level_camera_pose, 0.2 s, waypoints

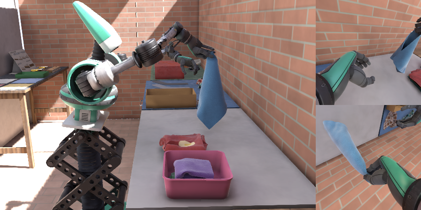R 263 186 1577, 84 32 -44, 19 59 79, 0, tips 18 41 125, 22 53 127, 5 48 126, -13 47 122, -28 49 110. L 185 311 1871, 7 70 -71, -99 14 4, 40, tips 15 -20 124, 21 -75 126, 4 -75 125, -12 -75 121, -28 -77 109. Base. Camera 600, -1 27 96, 100 2 0
R566546644584532456519559579000t500500500i500500500m500500500r500500500l500500500 L546578718507570429401514504040t500500500i500500500m500500500r500500500l500500500 B500500500

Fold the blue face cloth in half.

R566547644589527464511565575000t503539477i496474488m501489493r500501500
